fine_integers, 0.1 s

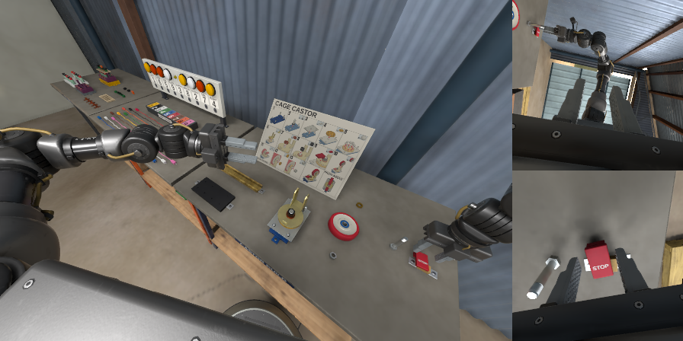R 428 -451 46, 0 0 -100, -31 -95 0, 46. L 441 104 324, 0 -100 0, 0 0 100, 34. Base. Camera 129 19 597, 68 16 -72, 23 -97 0
42786,-45083,4564,-31020,4891,38,4588,44135,10399,32440,15710,-21,47,3352,0,0,0

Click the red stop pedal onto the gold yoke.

42848,-45056,4271,-31030,4824,35,4588,44121,10431,32442,15707,-22,46,3352,1,0,4
